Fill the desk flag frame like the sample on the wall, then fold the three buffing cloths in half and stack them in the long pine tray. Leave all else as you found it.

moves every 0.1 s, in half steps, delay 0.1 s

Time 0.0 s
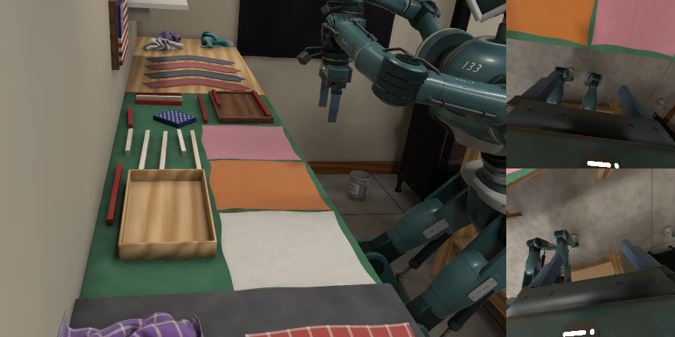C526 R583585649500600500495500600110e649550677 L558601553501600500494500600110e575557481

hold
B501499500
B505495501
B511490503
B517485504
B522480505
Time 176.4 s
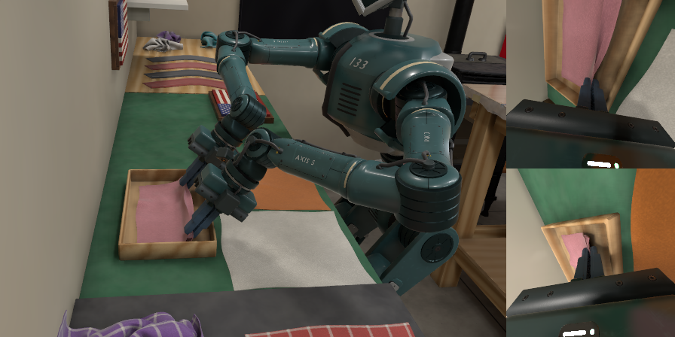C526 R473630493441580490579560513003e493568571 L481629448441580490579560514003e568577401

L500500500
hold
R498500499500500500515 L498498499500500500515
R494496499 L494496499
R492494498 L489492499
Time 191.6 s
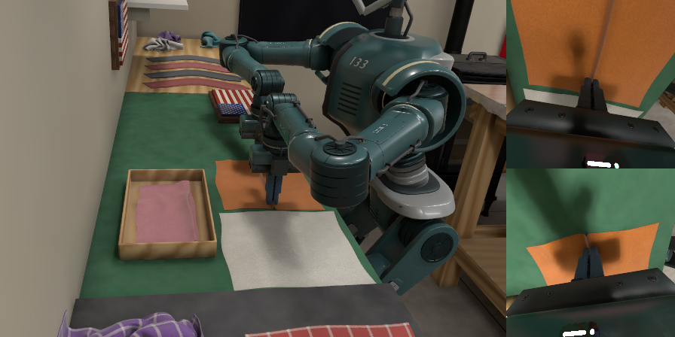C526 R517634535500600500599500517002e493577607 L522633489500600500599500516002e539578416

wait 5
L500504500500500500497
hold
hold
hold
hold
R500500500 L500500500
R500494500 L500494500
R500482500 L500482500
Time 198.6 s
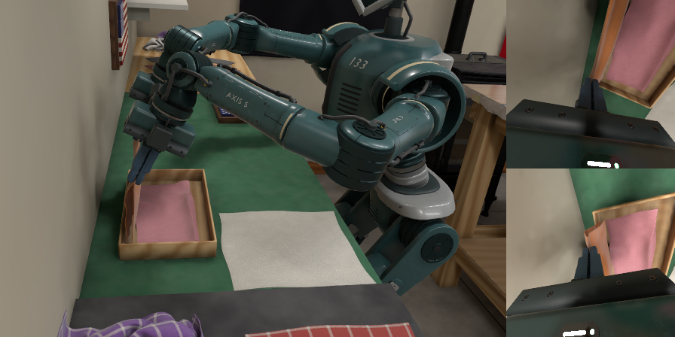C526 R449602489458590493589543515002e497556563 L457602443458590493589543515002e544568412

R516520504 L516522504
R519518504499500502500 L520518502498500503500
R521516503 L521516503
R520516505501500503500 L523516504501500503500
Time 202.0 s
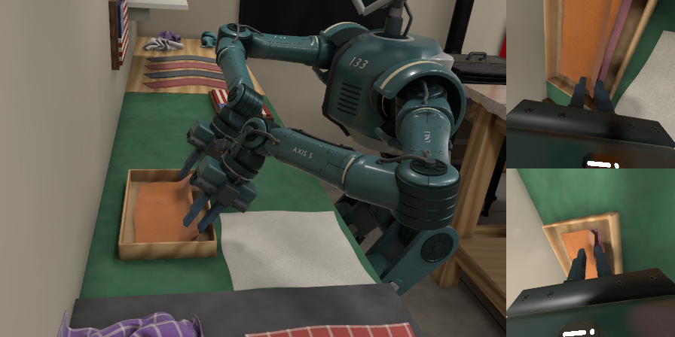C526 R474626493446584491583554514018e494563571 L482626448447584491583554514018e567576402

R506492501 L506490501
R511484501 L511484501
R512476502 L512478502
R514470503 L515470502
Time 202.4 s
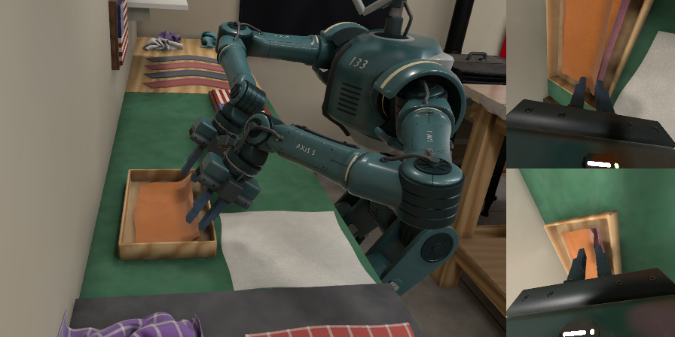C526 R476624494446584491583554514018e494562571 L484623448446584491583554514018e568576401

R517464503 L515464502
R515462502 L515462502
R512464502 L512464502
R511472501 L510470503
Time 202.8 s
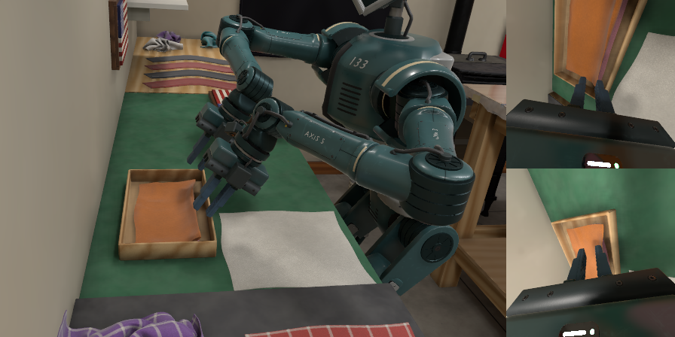C526 R479616494446584491583555514018e494558572 L487616448446584491583554514018e570574401

R508480502 L506478501
R504488500
hold
L500500500
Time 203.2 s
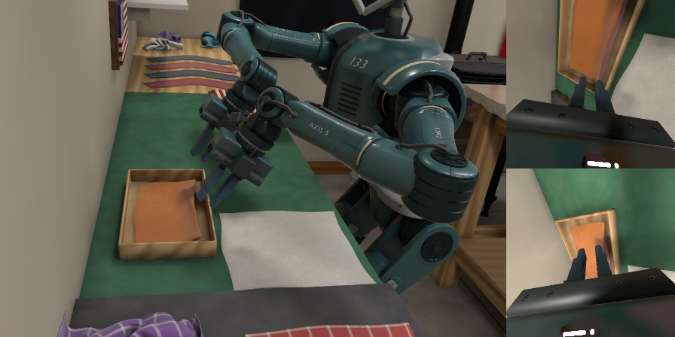C526 R480612494446584491583555514018e494556572 L488612448447584491583554514018e570572400

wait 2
B500505500
B500513500
B500522500
B500527500
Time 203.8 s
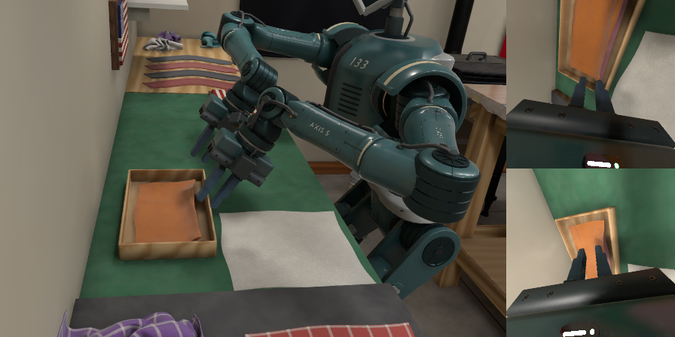C526 R480612493446584491583555514018e495556570 L488612447447584491583554514018e571572398

B500528500
B500525500
B500518500
B500509500
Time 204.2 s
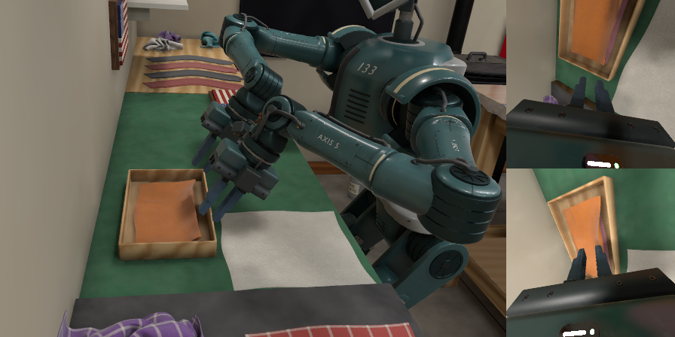C526 R482612481446584491583554514018e496556559 L490612435447584491583554514018e573572387

R499500502
hold
hold
hold
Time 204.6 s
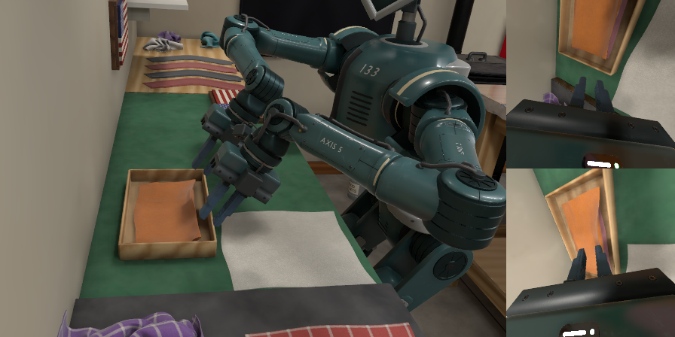C526 R482612479446584491583555514018e497556556 L491612433447584491583554514018e573572385

hold
R507500499499500497500 L507500499499500497500
R518498496501500494505 L516498495501500494505
R532496493503500486500 L533496491503500486500
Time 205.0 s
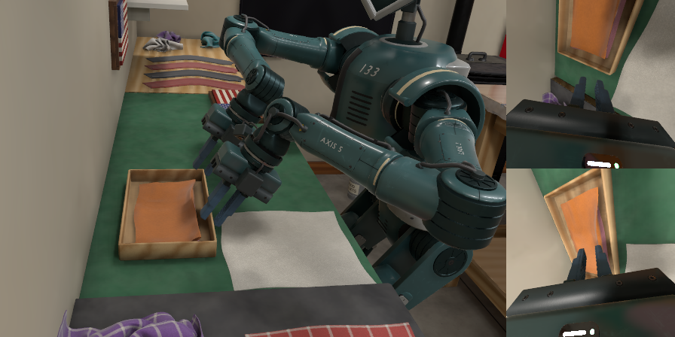C526 R484612479447585491583553514018e497556556 L492612433448585491584553514018e573572385

R548494488505500480508 L546494487505500480509
R561496486503500474500 L559496485505500475500
R568500485505500471503 L566498484504500472503
R571504487505500471500 L569502484505500471500
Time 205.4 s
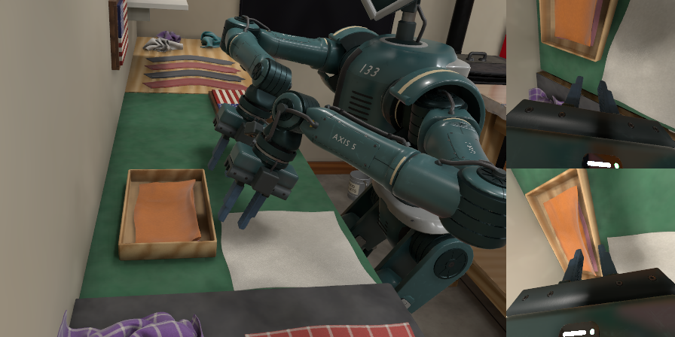C526 R494611476461592493591539515032e498556553 L502611430461592494591539515032e578571384

R573510488504500472503 L571510485504500472503
R573520488504500472500 L571520487504500472500
R573526488505500475503 L572526490504500472503
R575528489505500475500 L574528491504500472500
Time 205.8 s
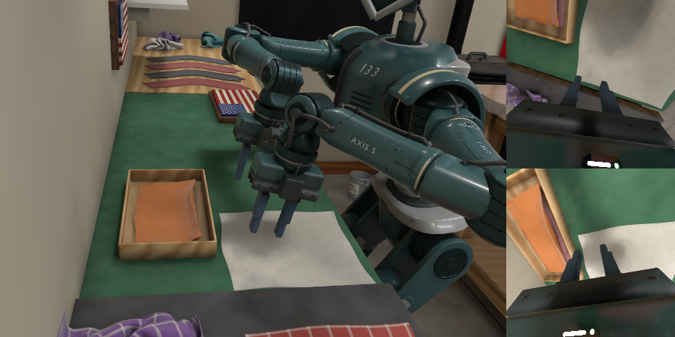C526 R510614474481598497597520516038e499560548 L517614427480598497597520516038e586570383

R574528491505500475500 L572530490505500475500
R561536493504500477500 L562536491503500479500
R547544494503500483500 L547544494503500483500
R527550497501500489500 L527550497501500489500
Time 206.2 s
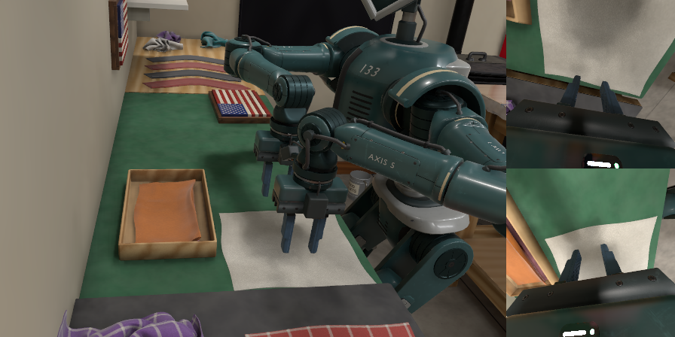C526 R524621472497600500599503516038e500566543 L531621425497600499599503516038e594570383

R511550497500500496503 L510550499500500496503
R501540498 L502538501
R498524499 L500524500
R500510500 L500510500
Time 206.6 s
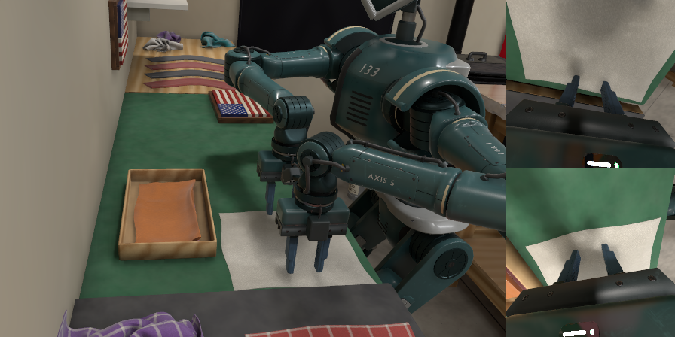C526 R526630472500600500599500516041e501572542 L534630425500600500599500516041e596570383

hold
hold
R499500502 L500500500
hold
R500504500 L500504500
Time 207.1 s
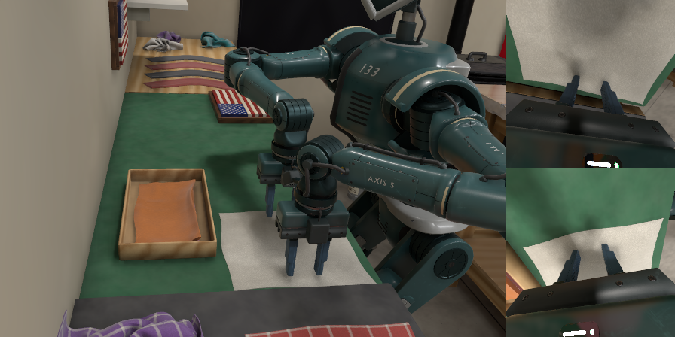C526 R526631472500600500599500516041e501573542 L534631425500600500599500516041e596571383

R501508498 L500508500501500498500
R500510500 L500508500
R500508500 L500508500
R500506500 L500506500
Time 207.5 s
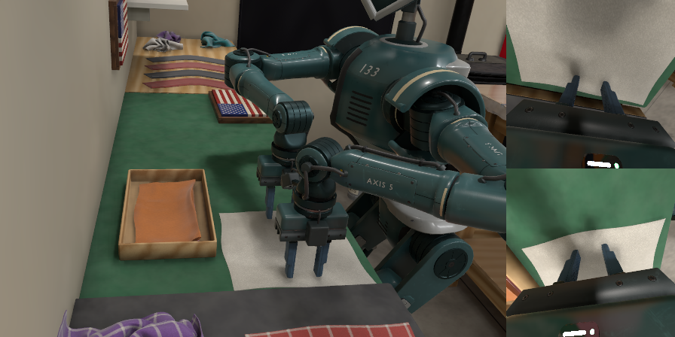C526 R526632472500600500599500516041e501573542 L534632425501600500599499516041e595571383

R500506500 L500506500
R500506500 L500506500
R500506500 L500506500
R500506500 L500506500500500500497
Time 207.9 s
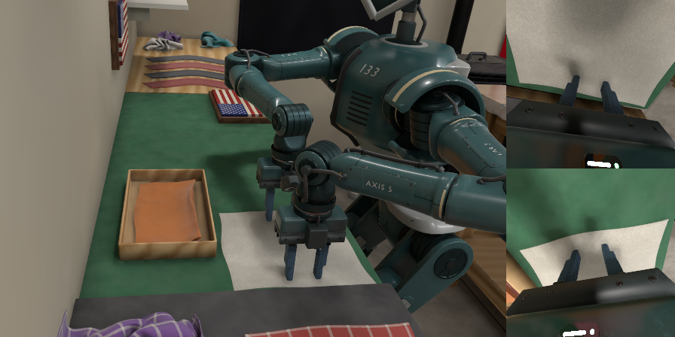C526 R526634472500600500599500516041e501574542 L533633425501600500599499516041e595571383

R500506500
R500506500500500500497
hold
R500506500500500500490
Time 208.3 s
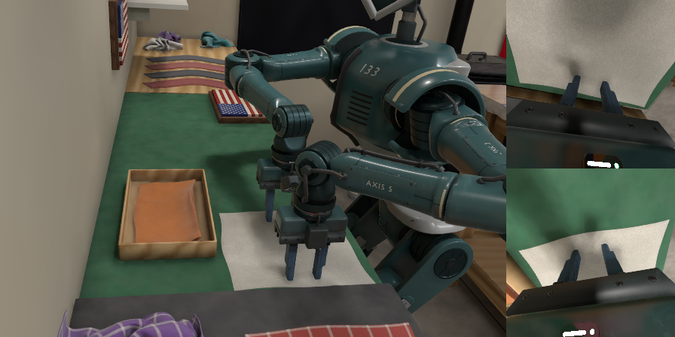C526 R526634472500600500599500516040e501574542 L533633425501600500599499516038e595571383

R498506499500500500496 L500506500501500498496
hold
hold
hold
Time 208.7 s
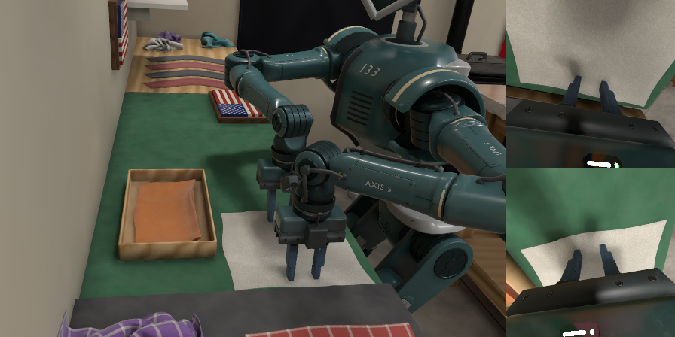C526 R526634472500600500599500517034e501574542 L533633425501600500599499516035e595571383

R500506500500500500494 L503504499500500500493
hold
L501506498
hold
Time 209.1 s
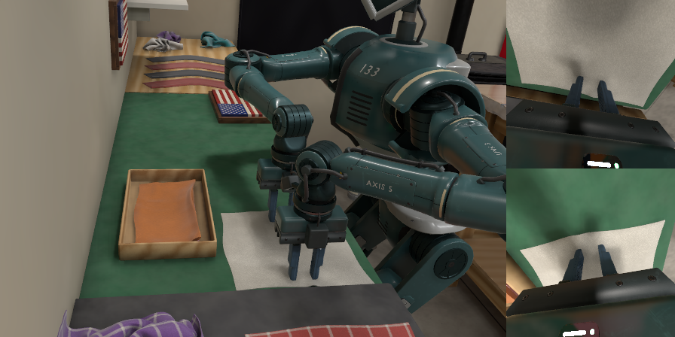C526 R527634472500600500599500517029e501574542 L534633425500600500599500516028e595571383

R497504501503500499493 L501506498501500498494
R497506501
R500506500500500500494 L500506500500500500493
hold
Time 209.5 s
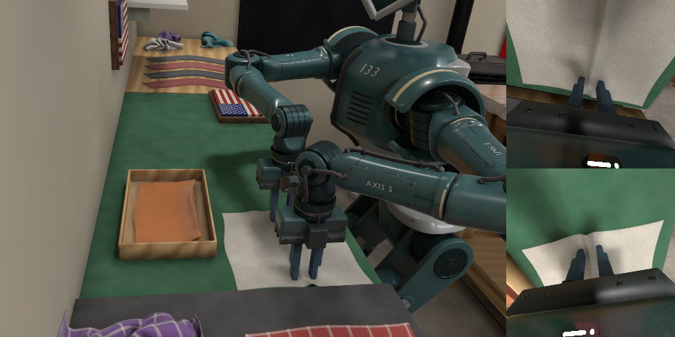C526 R526634472501600500599499517022e501574542 L534633425501600500599499516023e595571383

R500506500500500500493 L501504498501500498493
hold
L500506500
hold
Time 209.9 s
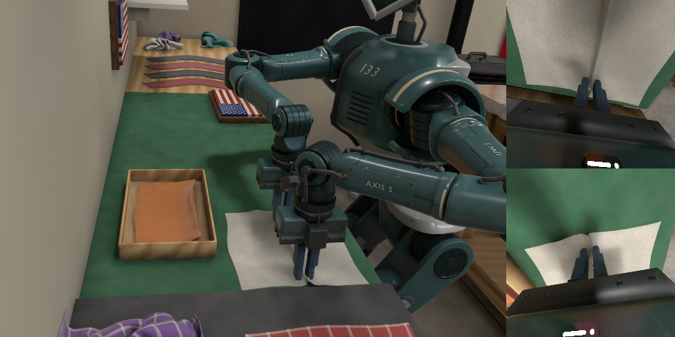C526 R526634471500600500599500517010e501574542 L534633425501600500599499516010e595571383

R499506502500500500495 L500506500500500500495
R499506502500500500495 L500506500500500500495
hold
L501504498
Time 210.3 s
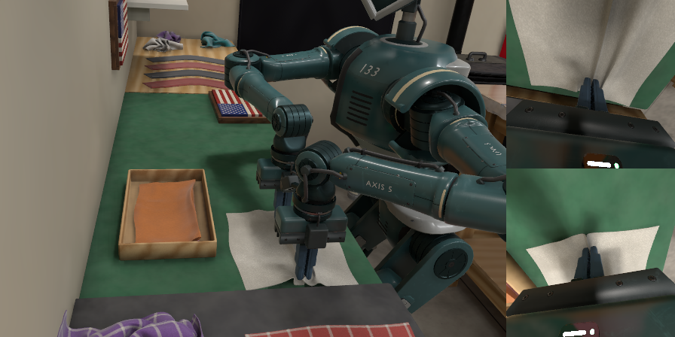C526 R526634471500600499599500517002e500574542 L534633425501600500599499517003e595571383

hold
L500506500
hold
hold
hold
hold
L500504500
hold
hold
L501506498
hold
hold
hold
hold
hold
L500504500
hold
L500506500
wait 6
L501504498
hold
L500506500
hold
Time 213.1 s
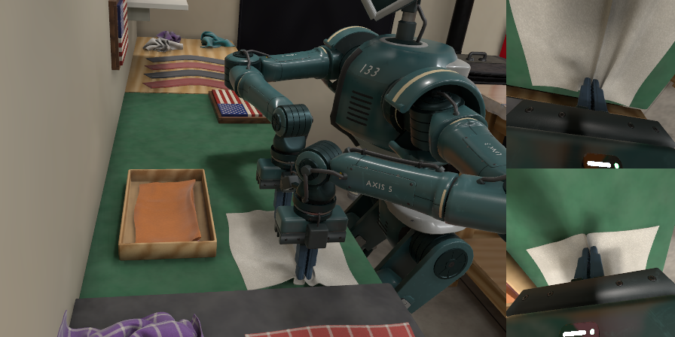C526 R526634471500600499599500517002e500574542 L534633425501600500599499517002e595571383

hold
hold
hold
hold
hold
hold
L500504500
hold
L500506500
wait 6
L500504500
hold
L500506500
hold
hold
R500506500503500499497 L501506498500500500497
hold
hold
hold
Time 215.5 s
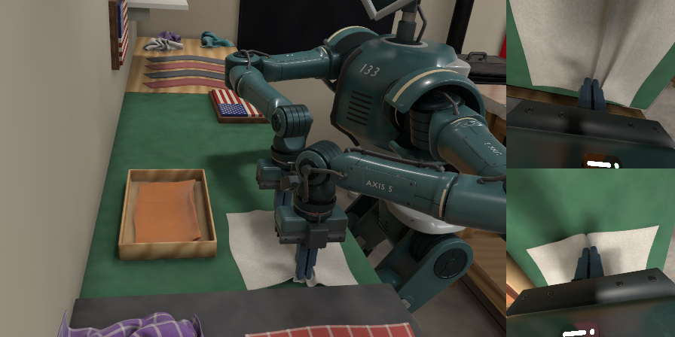C526 R526634471500600500599500516002e501574542 L534633425500600500599500517002e595571383

hold
R499502502 L500500500
R499496502 L500494500
R502482501 L500482500
R502468501 L501468498
R502456501 L501456498
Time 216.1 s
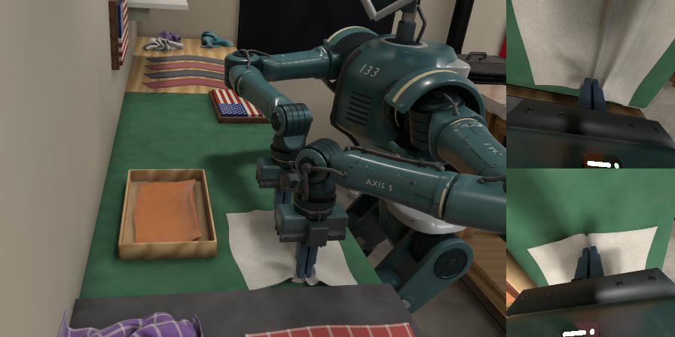C526 R526633472501600500599499516002e501573542 L534631425501600500599499517002e595571383

R499446502 L500446500
R499438502 L498438499
R500432500 L498432499
R500432500 L498432499
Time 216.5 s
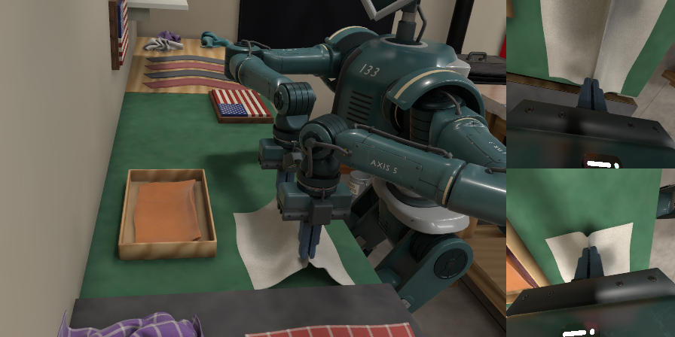C526 R526621472500600500599500516002e500568542 L534620425500600500599500517002e596570383

R499432502500498500500 L497432501
R492436502 L490438501
R484442505e502458508 L483442502502500501500
R474450506500500504500e504448514 L473450503501500503500
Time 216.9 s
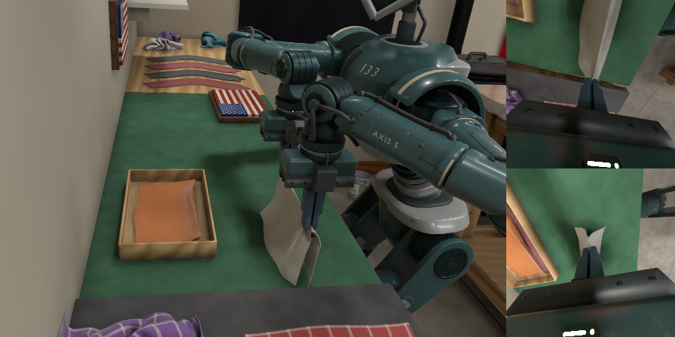C526 R526607472500600500599500517002e501560542 L533606425501600500599500516002e592569383

R464456507500500509500e503454515 L464456507499500506500
R451462509499500511500 L454464509497500510500
R441466511499500511500 L444470510498500512500
R437472510499500511500 L439474511498500512500
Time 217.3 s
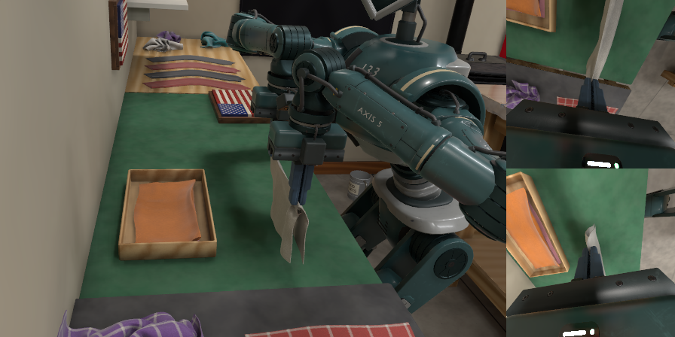C526 R518597473495600499598505517002e501551545 L525596426496600500599504516002e583568383

R434474511498500512500 L436476512498500512500
R433478513498500512500 L434480511498500512500e450492511
R432482515498502512500 L433482513498500512500e451486514
R431484516500502512500 L434486516498500512500
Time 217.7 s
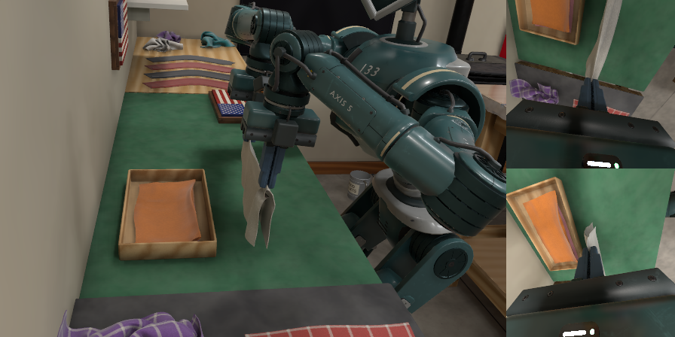C526 R504592475487599497598513517002e500548550 L512591429488599498598512516002e571567385

R432488519500500512500 L433490517498500512500
R432492519498500512500 L433492517498500512500
R431494521498500512500 L432494519498500512500
R431496521498500512500 L431498521498500512500
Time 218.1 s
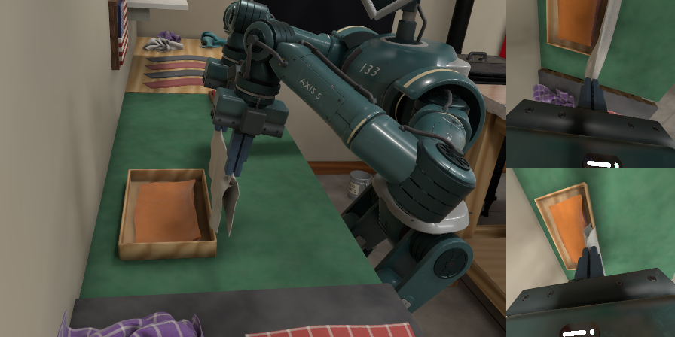C526 R490589479479598496596521516002e499547555 L498589433480598497597520516002e560565389

R431498521498500512500 L431500521498500512500
R432500524499500511500 L431500521498500512500
R432500524499500511500 L433500522498500512500
R430502523498500512500 L431500521498500512500
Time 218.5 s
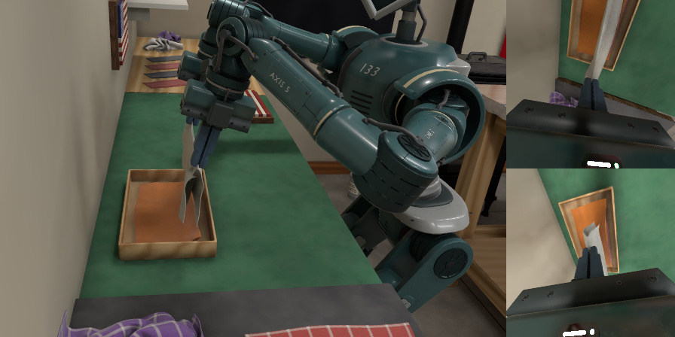C526 R475588483471596495594529516002e498547560 L483588437472596496595528516002e550565394

R431502521498500512500 L431502521498500512500
R433508517499500511500 L433510517498500512500
R435514514499502511500 L435518514496500511500e471502523
R441522511499502511500 L441524508497500510500e479506518
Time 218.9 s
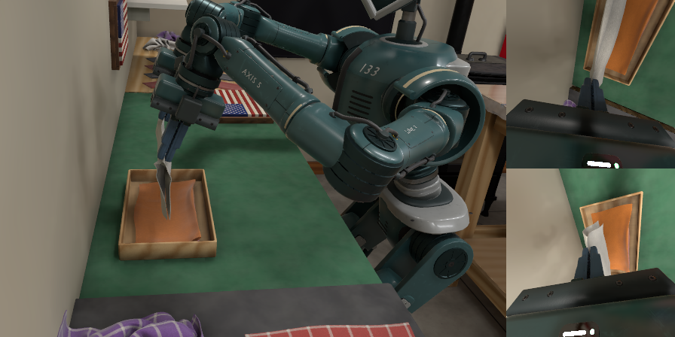C526 R460589488464593493591537516002e497549563 L468589442464593495592536515002e542565400

R452528508498500508500 L451528505498500508500e482508515
R469532503 L469532503
R481530501 L482530499
R491522500 L492524498
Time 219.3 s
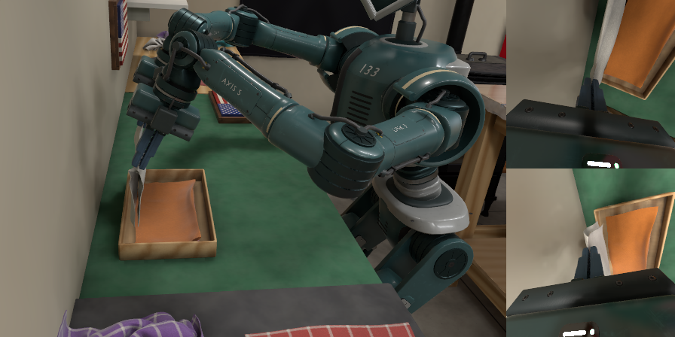C526 R450595489459591493590542515002e496552564 L458595443460591493590541515002e537567404

R496514500 L497516498
R500506500 L498508499
L500502500
hold
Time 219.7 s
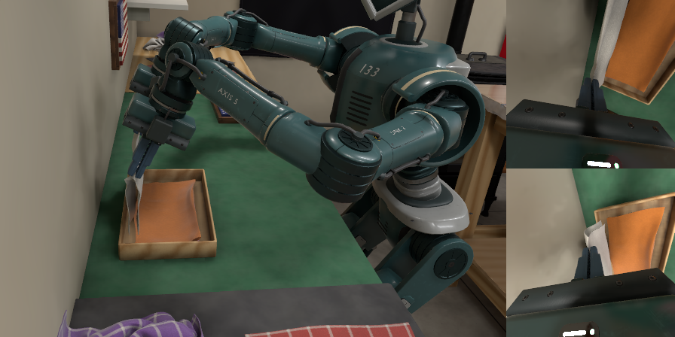C526 R449598489459591492589542515002e496554564 L457598443459591493590541515002e537569404

hold
hold
hold
hold
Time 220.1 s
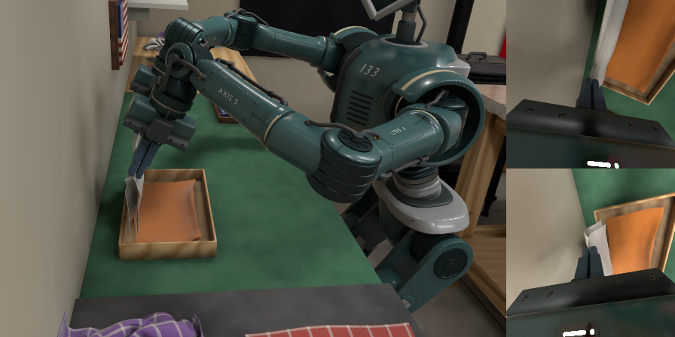C526 R449598489459591492589542515002e496554564 L457598443459591493590541515002e537569404

hold
hold
hold
hold
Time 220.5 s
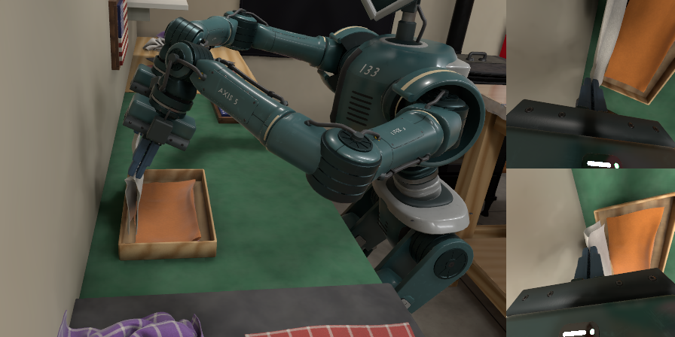C526 R449598489459591492589542515002e496554564 L457598443459591493590541515002e537569404

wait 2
R500504500 L500502500
R500508500 L501506498501500503500
R500514500501500503500 L501514498
R502518501 L503520499499500502500
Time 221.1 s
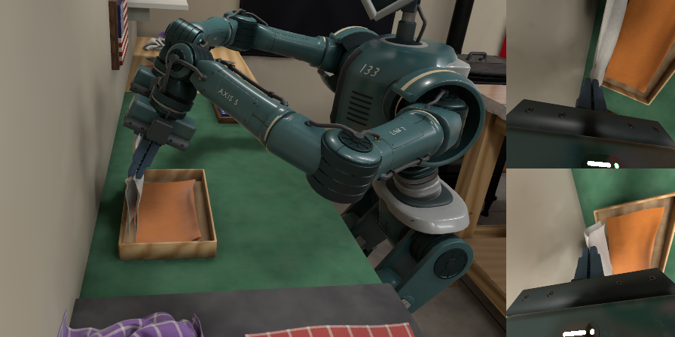C526 R449599489459591492589542515002e496554564 L457599443459591494590542515002e538569403

R503524502501502503500 L504524500498498503500
R505524503 L508524502
R510522503501500503500 L513522501
R516520504500500504500 L517520503499500502500
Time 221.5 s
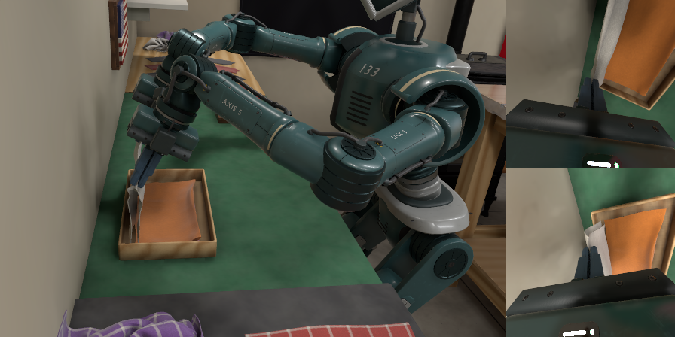C526 R450604489457590493589543515002e495556565 L458603443457590493589544515002e539571402

R520518505 L521518503
R523516504 L521516503500500504500
R523516504499500502500 L521516503500500504500
R522518506500500504500 L523518504498500503500
